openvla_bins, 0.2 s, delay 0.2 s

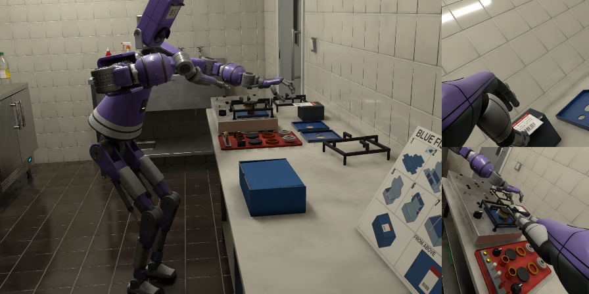R -54 -189 1935, 13 87 47, 69 -42 59, 29, tips 55 104 74, 27 143 97, 5 153 102, -18 144 97. L 338 -261 2402, 67 74 0, -68 61 41, 46, tips 15 -16 125, 21 -76 126, 4 -76 125, -13 -77 122. Base. Camera 1420, -4 -96 -28

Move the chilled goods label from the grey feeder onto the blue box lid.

128 128 128 128 128 128 79 128 128 128 128 128 128 128 128 128 128 128 128 139 141 133 127 125 124 87 128 127 128 128 129 128 128 129 128 128 130 128 128 128 128
